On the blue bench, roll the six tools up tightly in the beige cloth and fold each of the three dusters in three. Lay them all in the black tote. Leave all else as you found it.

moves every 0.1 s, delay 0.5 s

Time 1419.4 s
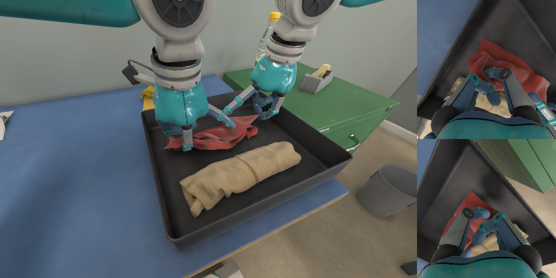C543 R534554330493599516537517409000t500499618i482500579m500510623r398500603e607482318 L490553306493599515469484594001t500504620i483500579m500490624r402500606e431488266 E474543

hold
hold
L501499499
hold
Lt500507501
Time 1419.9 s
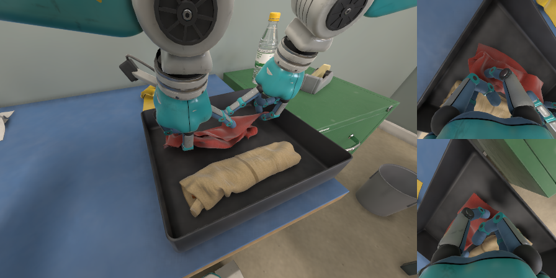C543 R534554330487595528536531412000t500499618i482500579m500510623r398500603e610483316 L490551306486595528471469590001t500504620i483500579m500490624r402500606e431486267 E474543

hold
Lt500507501
Lt500506501m500505498
Lt500504500
Lt500502499
Lt500499499
Lt500498498
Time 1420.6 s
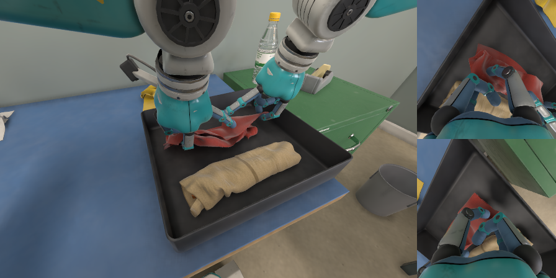C543 R534554330487595528536531412000t500499618i482500579m500510623r398500603e610483316 L490551306486595528471469590003t500511621i483500579m500494621r402500606e431486267 E474543

Lt500497498
Lt500498498
hold
hold
Lt500507500
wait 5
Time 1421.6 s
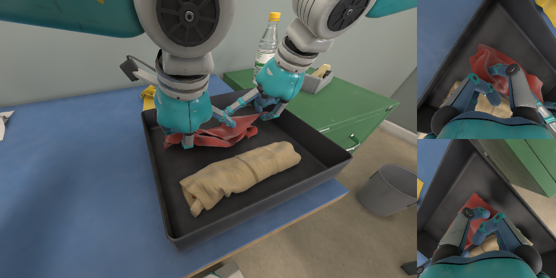C543 R534554330487595528536531412000t500499618i482500579m500510623r398500603e610483316 L490551306486595528471469590004t500514619i483500579m500497621r402500606e431486267 E474543

hold
hold
hold
Lt500503500m500494502
hold
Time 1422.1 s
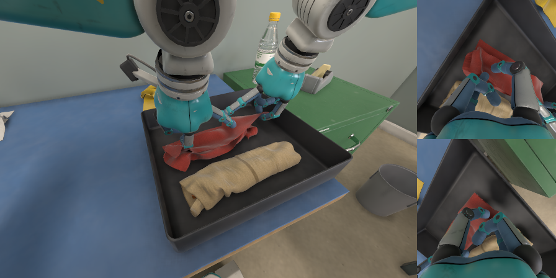C543 R534554330487595528536531412000t500499618i482500579m500510623r398500603e610483316 L490551306486595528471469590009t500520619i483500579m500497620r402500606e431486267 E474543

Lm500494502
Lm500495502
Lm500496501
hold
Lt500501500
Lt500501501
Lt500502501
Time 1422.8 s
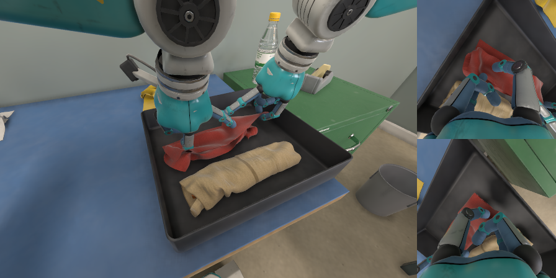C543 R534554330487595528536531412000t500499618i482500579m500510623r398500603e610483316 L490551306486595528471469590017t500522619i483500579m500492622r402500606e431486267 E474543

Lt500503502
Lt500504503
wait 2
L500499497
L501500495
L501501492499500499500
L502501490
L502502491
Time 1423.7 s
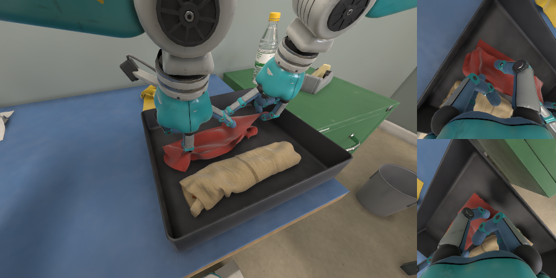C543 R534554330487595528536531412000t500499618i482500579m500510623r398500603e610483316 L490551306486595528471469590026t500528623i483500579m500488623r402500606e431486267 E474543

L502505492499500500500
L501507495
L500509498
L499508501
L499506504
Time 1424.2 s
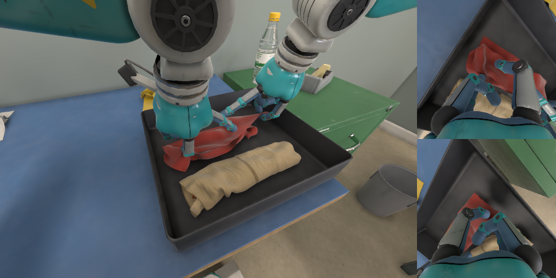C543 R534554330487595528536531412000t500499618i482500579m500510623r398500603e610483316 L491553303487595527470470591026t500528623i483500579m500488623r402500606e430487266 E474543

L497503507
L496500508
L496496507
L497494506
L498494504
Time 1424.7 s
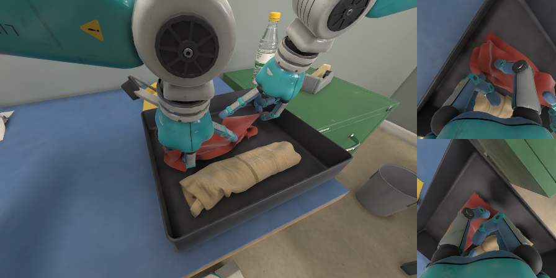C543 R534554330487595528536531412000t500499618i482500579m500510623r398500603e610483316 L490557302487596526470471591026t500528623i483500579m500488623r402500606e431490266 E474543

L499495501
L499497500
hold
hold
hold
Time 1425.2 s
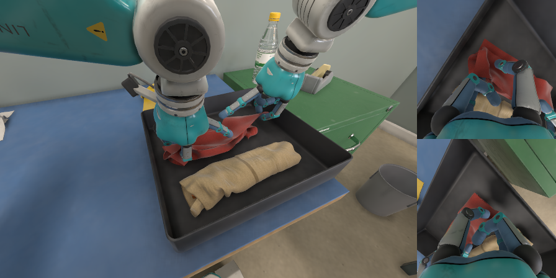C543 R534554330487595528536531412000t500499618i482500579m500510623r398500603e610483316 L489557306487596526470471591026t500528623i483500579m500488623r402500606e430489266 E474543

hold
L499498500
L497498501
L497497501
L498498501
L498498501
hold
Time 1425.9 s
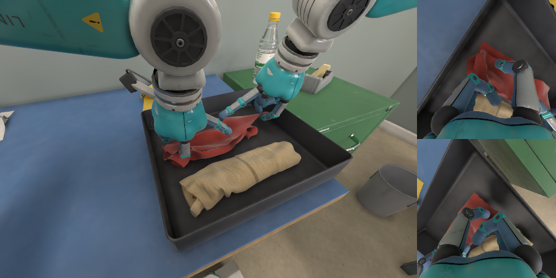C543 R534554330487595528536531412000t500499618i482500579m500510623r398500603e610483316 L488556306487596526470471591026t500528623i483500579m500488623r402500606e430488266 E474543

hold
hold
Lt500495502m500504500
Lt500493501
Lm500504500
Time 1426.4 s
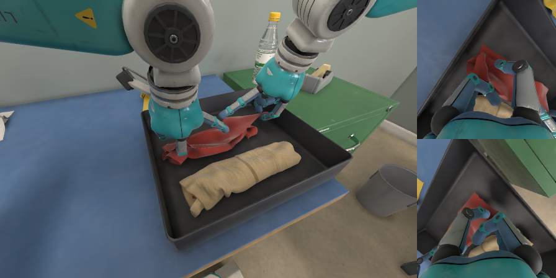C543 R534554330487595528536531412000t500499618i482500579m500510623r398500603e610483316 L487555307487596526470471591026t500528623i483500579m500488623r402500606e429488266 E474543

Lt500493500m500503500
Lt500492500
Lt500492499
Lt500490498
Lt500490497
Lt500489496
Lt500490495
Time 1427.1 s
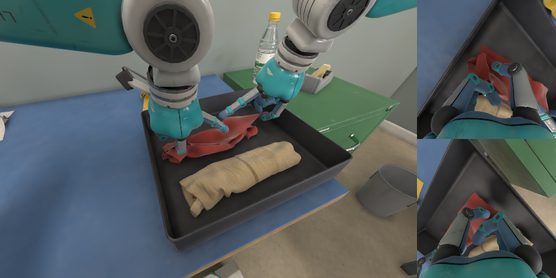C543 R534554330487595528536531412000t500499618i482500579m500510623r398500603e610483316 L487555307487596526470471591012t500518625i483500579m500493624r402500606e429488266 E474543

Lt500493496
hold
Lt500496497
hold
Lt500496497
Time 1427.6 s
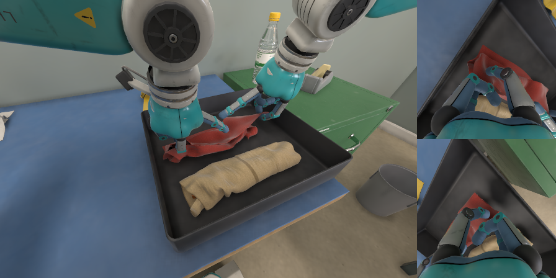C543 R534554330487595528536531412000t500499618i482500579m500510623r398500603e610483316 L487555307487596526470471591001t500506622i483500579m500492624r402500606e429488266 E474543

hold
Lt500496497
hold
Lt500496497
R500498500
R500496500 L500496500
R500493501 L500492501
R500490501 L499488501
R500488501 L499485502
R500487501 L499484503
R500487502499500499500 L499484502
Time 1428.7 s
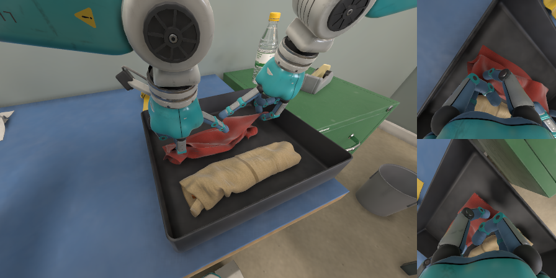C543 R534554330487595528536531412000t500499618i482500579m500510623r398500603e610483316 L487555307487596526470471591000t500500618i483500579m500489625r402500606e429488266 E474543

R500488502 L498485502
R500489502 L499487502
R500491501 L499490501
R500494500 L500492500
R500496499 L500495500
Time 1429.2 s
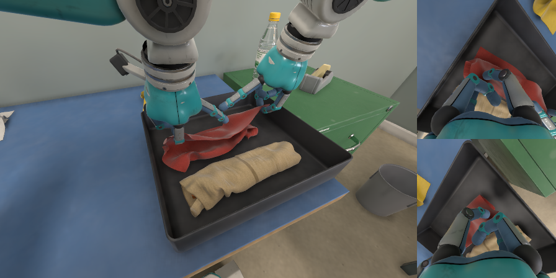C543 R534548331487595528536531412000t500499618i482500579m500510623r398500603e611479317 L486549309487596526470471591000t500500618i483500579m500489625r402500606e428484267 E474543

hold
hold
hold
hold
R500493501 L499493501501499500500
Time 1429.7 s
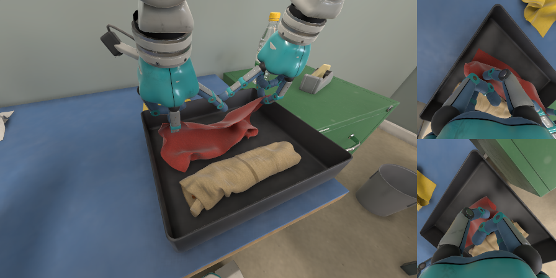C543 R534544332487595527536530412000t500499618i482500579m500510623r398500603e610477317 L486543309487596526470471591000t500500618i483500579m500489625r402500606e427481267 E474543

R500486503 L498486502
R500479505501500501500 L497479503502498500500
R500474506502500501500 L496474504502497500500
R499472506502500501500 L496472505502497500500
R499471507502500501500 L496472506502498500500
R499472507 L496472506502498501500
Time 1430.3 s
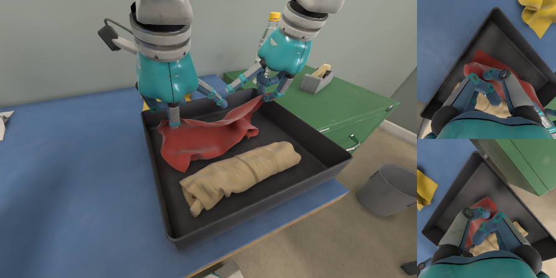C543 R534541333487595527536530412000t500499618i482500579m500510623r398500603e611476317 L485541310487595527469470591000t500500618i483500579m500489625r402500606e426480267 E474543

R498472507501499500500 L496471506502498501500
R498472506e499484500 L496472506e499492500
R497471507 L495472507e499485500
R497472507 L496473507
R498472507 L497472507
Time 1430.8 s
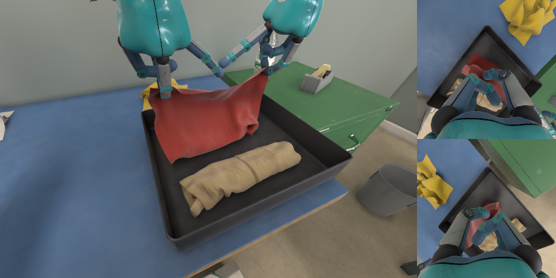C543 R533526338486594531535534413000t500499618i482500579m500510623r398500603e612468317 L483525314485594530465466587000t500500618i483500579m500489625r402500606e425472268 E474543

R498472507 L496472507
R498472507 L496472507
R498474506 L496474506
R498477505 L497477505
R498482504 L498482504
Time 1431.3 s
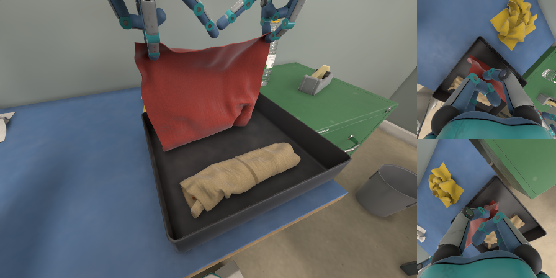C543 R528516339486594531535534413000t500499618i482500579m500510623r398500603e608465314 L477515315485594531465466587000t500500618i483500579m500489625r402500606e421468265 E474543

R498486503 L499487503
L500492501
R501497499
L500499499
L500499499
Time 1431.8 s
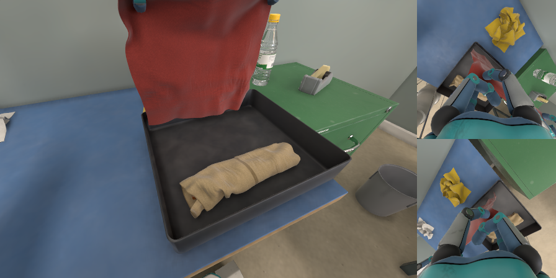C543 R527505342486594531535534413000t500499618i482500579m500510623r398500603e606461315 L475504318485594531465466587000t500500618i483500579m500489625r402500606e422461265 E474543

hold
hold
hold
hold
hold
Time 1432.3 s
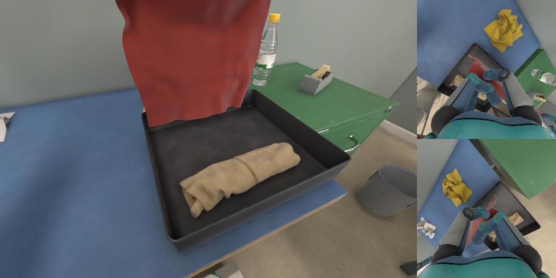C543 R527503342486594531535534413000t500499618i482500579m500510623r398500603e605460315 L475502318485594531465466587000t500500618i483500579m500489625r402500606e422460264 E474543

hold
hold
hold
hold
hold
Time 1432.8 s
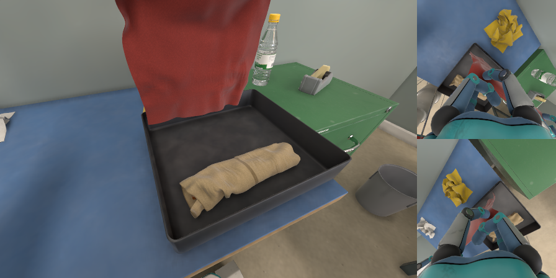C543 R527503342486594531535534413000t500499618i482500579m500510623r398500603e605460315 L475502318485594531465466587000t500500618i483500579m500489625r402500606e422460265 E474543

hold
hold
hold
hold
hold
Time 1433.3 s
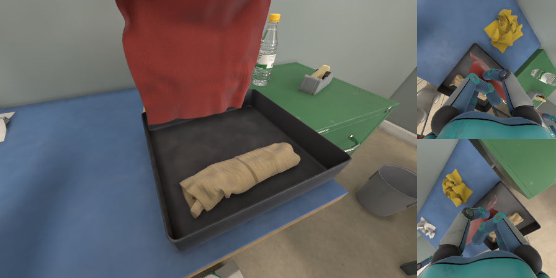C543 R527503342486594531535534413000t500499618i482500579m500510623r398500603e605460315 L475502318485594531465466587000t500500618i483500579m500489625r402500606e422460264 E474543

hold
hold
hold
hold
hold
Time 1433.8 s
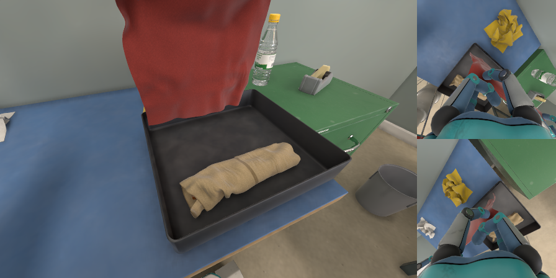C543 R527503342486594531535534413000t500499618i482500579m500510623r398500603e605460315 L475502318485594531465466587000t500500618i483500579m500489625r402500606e422460264 E474543

hold
hold
hold
hold
hold
hold
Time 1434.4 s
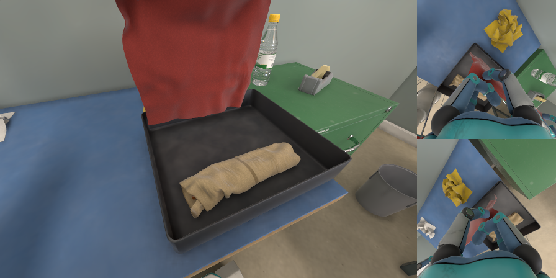C543 R527503342486594531535534413000t500499618i482500579m500510623r398500603e605460315 L475502318485594531465466587000t500500618i483500579m500489625r402500606e422460264 E474543

R499500502 L499502501
R497502505 L498505503
R495505508 L498509505
R495507509 L497512507
R497510507 L497514507
R498512504 L497514506
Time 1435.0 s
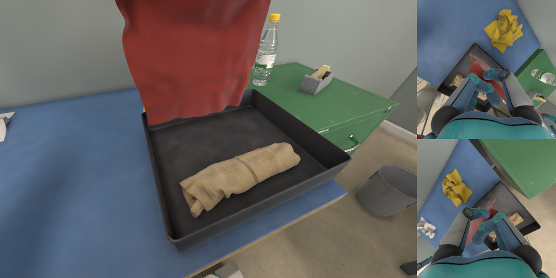C543 R527503343486594531535534413000t500499618i482500579m500510623r398500603e605460315 L475503319485594531465466587000t500500618i483500579m500489625r402500606e422461265 E474543

R501512497 L499514503
R504510492 L500514500
R506509489 L502513494
R506509488 L505512490
R505509489 L506510488
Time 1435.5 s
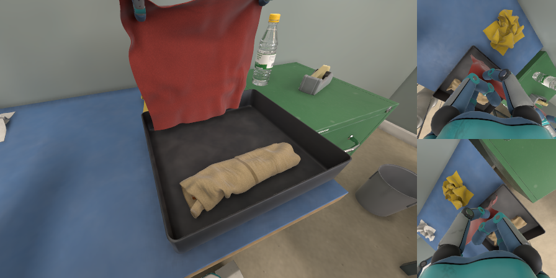C543 R525508347486594531535534413000t500499618i482500579m500510623r398500603e603463317 L473510322485594530465466587000t500500618i483500579m500489625r402500606e422465265 E474543

R505510489 L506510487
R506510489 L505511487
R506509489 L505511487
R505510489 L506510488
R505510489 L506510488
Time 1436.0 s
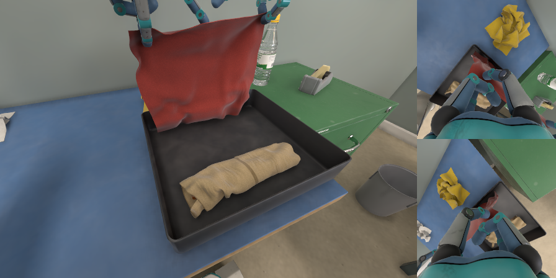C543 R527515341486594531535534413000t500499618i482500579m500510623r398500603e606465315 L475518319485594531465466587000t500500618i483500579m500489625r402500606e421469265 E474543

R506510489 L506511487
R505509489 L506511487
R505509489 L506511488
R506510489 L506511488
R506510490 L506511488
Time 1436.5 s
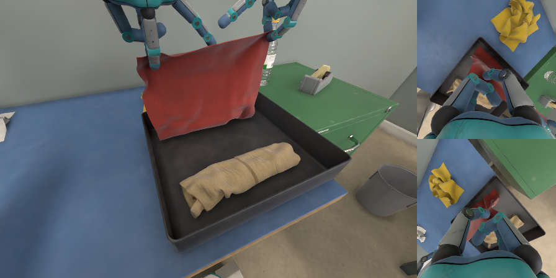C543 R530521336486594531535534413000t500499618i482500579m500510623r398500603e609467313 L477524313485594531465466587000t500500618i483500579m500489625r402500606e421473265 E474543

R505510490 L505511488
R504509490 L505510489
R504508491 L504508490
R504505493 L504506492
R503503495 L503504494
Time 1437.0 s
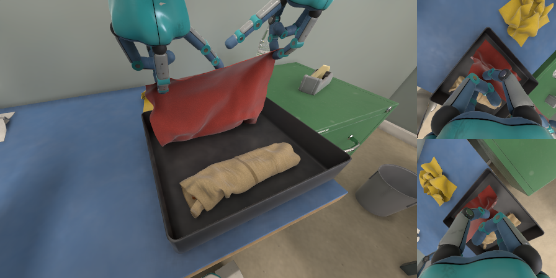C543 R533528330486594531535534413000t500499618i482500579m500510623r398500603e612469311 L481532306485594531465466587000t500500618i483500579m500489625r402500606e421477265 E474543

hold
R500500498
R500499499
hold
hold
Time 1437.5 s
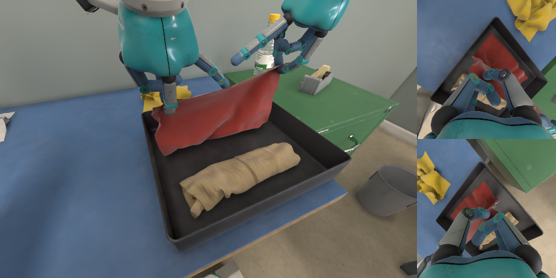C543 R535532326486594531536534413000t500499618i482500579m500510623r398500603e613470310 L483536302485594531465466587000t500500618i483500579m500489625r402500606e422480265 E474543

L500499499
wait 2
L501497499
L501494498
R501499499 L501492498
L501491498
L501492498
R500499499 L501494498
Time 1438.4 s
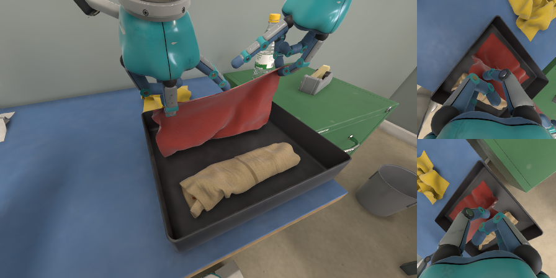C543 R534532326486594531536534413000t500499618i482500579m500510623r398500603e613471310 L483536302485594531465466587000t500500618i483500579m500489625r402500606e422480265 E474543

L500497499
hold
hold
hold
hold
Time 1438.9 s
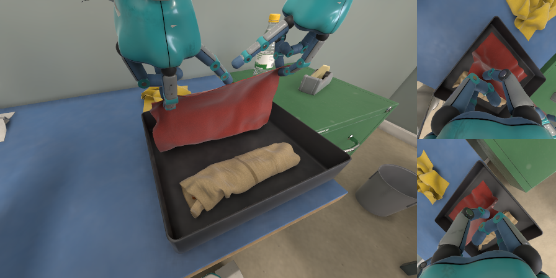C543 R535532326486594531536534413000t500499618i482500579m500510623r398500603e613471310 L483533301485594531465466587000t500500618i483500579m500489625r402500606e422478265 E474543

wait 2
R501502499 L500501501
R500505499 L499504503
R498507502 L498508506
R497508506 L496510509
R496508508 L495509511
R496508509 L495508511
R496508508 L495509511
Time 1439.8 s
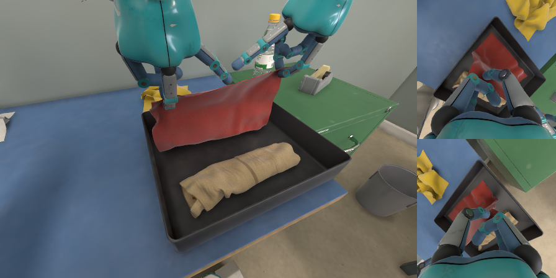C543 R535533326486594531536534413000t500499618i482500579m500510623r398500603e613471310 L483534302485594531465466587000t500500618i483500579m500489625r402500606e422478265 E474543

R496508508501501501500 L496510510
R496509509 L496510510
R496509508500500500500 L495510510
R496508508 L495510510
R495508508 L495510509
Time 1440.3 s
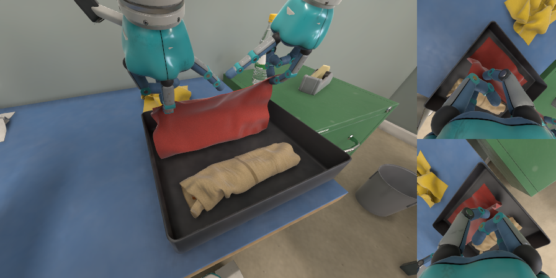C543 R532539331486594531536534413000t500499618i482500579m500510623r398500603e611475312 L480540308485594530465466587000t500500618i483500579m500489625r402500606e422481264 E474543

R496508508 L495510509
R496508508 L496510510
R496508508 L496509510
R496509508 L495510510
R496509508 L495510509
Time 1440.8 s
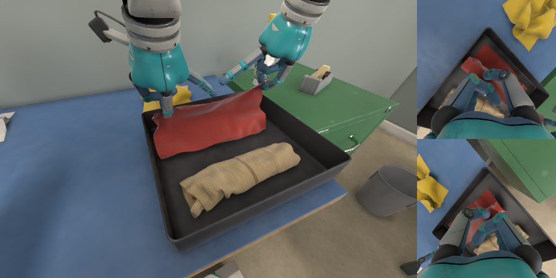C543 R530544335485594531535534413000t500499618i482500579m500510623r398500603e608479314 L477546314485594530465466587000t500500618i483500579m500489625r402500606e423484264 E474543

R496508508 L496510509
R496507507 L496509509
R496506506 L496507508
R498504505 L497505506
R499503503 L498504504
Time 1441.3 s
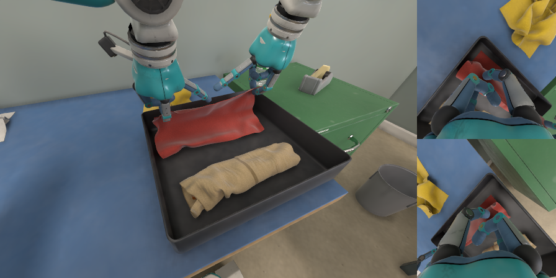C543 R528550340486594531535534413000t500499618i482500579m500510623r398500603e605483315 L475553319485594530465466587000t500500618i483500579m500489625r402500606e424488264 E474543

hold
R500499500
hold
hold
hold
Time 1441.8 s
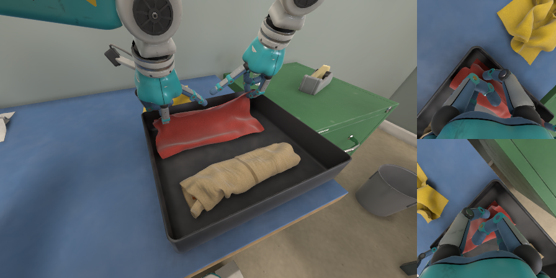C543 R526553344485594531535534413000t500499618i482500579m500510623r398500603e603485316 L473557324485594530465466587000t500500618i483500579m500489625r402500606e426490263 E474543

R501500497 L501500498
R502502495499500500500 L502501497
R504503492 L503502495499500499500
R505504490499500499500 L503502494
R505506490499500499500 L503503493
R504506491499500500500 L503503493499500500500
R504506491499500500500 L503503493
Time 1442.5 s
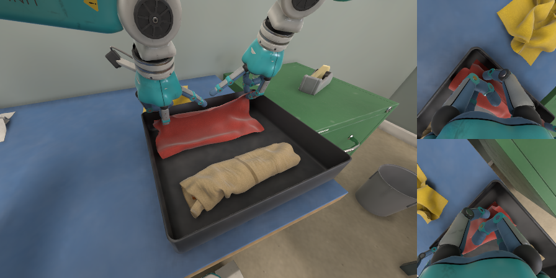C543 R527554343485594530535534413000t500499618i482500579m500510623r398500603e603486316 L473558323485594530465466587000t500500618i483500579m500489625r402500606e426490263 E474543

R505506491498500499500 L504503493499500499500
R504506490 L504503493498500499500
R504506490499500499500 L503503493498500499500
R505506490499500499500 L504502493
R505506491498500499500 L504502493499500499500
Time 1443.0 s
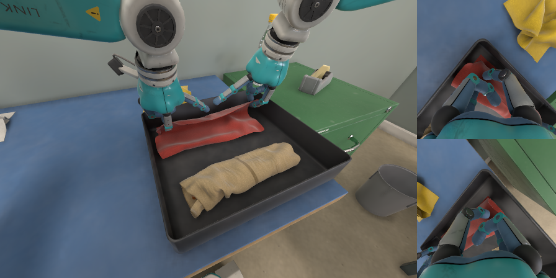C543 R529558338486595529536532412000t500499618i482500579m500510623r398500603e605487314 L474560320486595529464468588000t500500618i483500579m500489625r402500606e426492263 E474543

R504505491 L504502494498500499500
R503504492499500500500 L503501495498500499500
R503503494 L502500496
R503502495499500500500 L501500496499500500500
L501500498
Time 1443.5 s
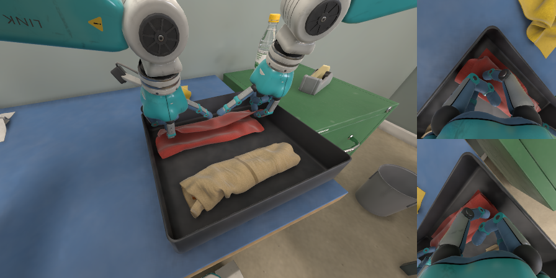C543 R531562333488596526536528411000t500499618i482500579m500510623r398500603e606489313 L476562316488596526464471589000t500500618i483500579m500489625r402500606e426493262 E474543

L501499499
hold
hold
R500499499 L501499498
L501500496
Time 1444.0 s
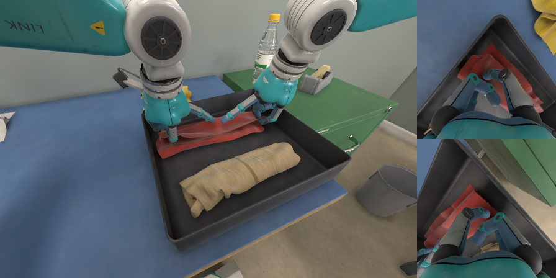C543 R532564330488596524536527411000t500499618i482500579m500510623r398500603e607490313 L477563315488596524464474589000t500500618i483500579m500489625r402500606e426494262 E474543

R501500498 L501500496
L501499497
L501499498
hold
L500499499
hold
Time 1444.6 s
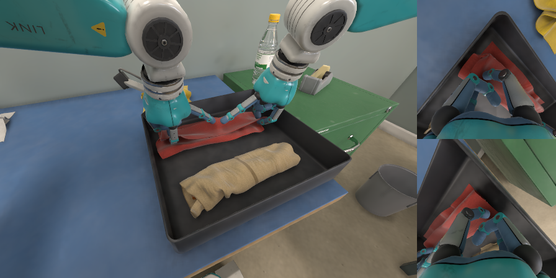C543 R532564330488596524536527411000t500499618i482500579m500510623r398500603e607490312 L478564314488596524464474589000t500500618i483500579m500489625r402500606e426494262 E474543

Lt500505501m500496500
Lt500507502
Lm500496500
Lt500507501m500496500
Lt500507501m500496500
Lt500507501m500496500
Lt500507501m500496500
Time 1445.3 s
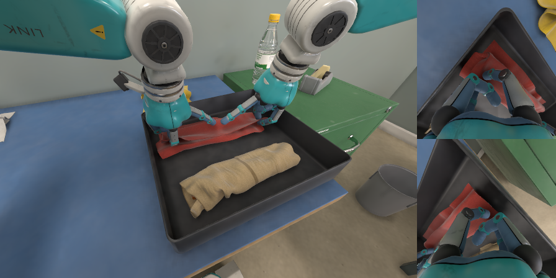C543 R533564330488596524536527411000t500499618i482500579m500510623r398500603e607490312 L478564313488596524464474589000t500502618i483500579m500488625r402500606e426494262 E474543

Lt500507501m500496500
Lt500507500m500496499
Lt500507500m500498499
Lt500506500m500500499
Lt500503499m500501499
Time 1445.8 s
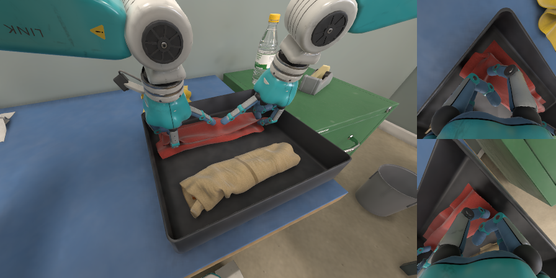C543 R533564330488596524536527411000t500499618i482500579m500510623r398500603e607490312 L478564313488596524464474589018t500514620i483500579m500482625r402500606e426494262 E474543

Lt500502500
Rt500493502m500504500 Lt500505503
Lt500505503
hold
Rt500493501m500504500
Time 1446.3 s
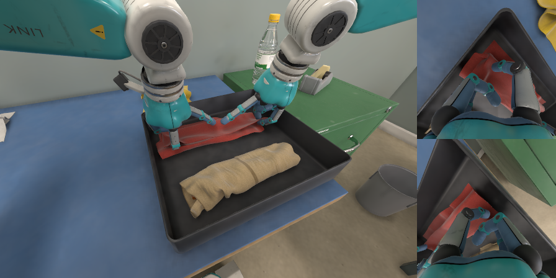C543 R533564330488596524536527411000t500499618i482500579m500510623r398500603e607490312 L478564313488596524464474589030t500523621i483500579m500479624r402500606e426494262 E474543

Rt500493501m500504500
Rt500493501m500504500
Rt500493500m500505500
Rt500493500
Rt500493500
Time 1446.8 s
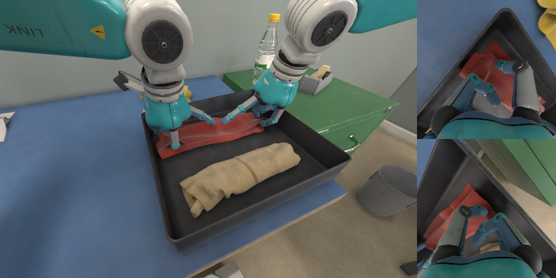C543 R533564330488596524536527411009t500491620i482500579m500514623r398500603e607490312 L478564313488596524464474589034t500528623i483500579m500480623r402500606e426494262 E474543

Rt500493500
Rt500496499
Rt500499499
hold
Rt500499501
